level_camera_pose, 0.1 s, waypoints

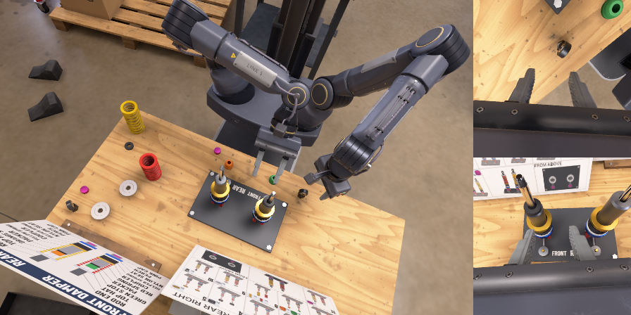R 140 719 316, -23 72 -66, -94 0 33, 48. L 321 812 320, -1 100 0, -30 0 95, 48. Base. Camera 916, 7 89 45, 100 -8 0
R535680329477572434406500533048 L580703330499600500470500595048 B500500500

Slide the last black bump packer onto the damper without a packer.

R525683338469572438411500545048 L570707335499600500470499595048
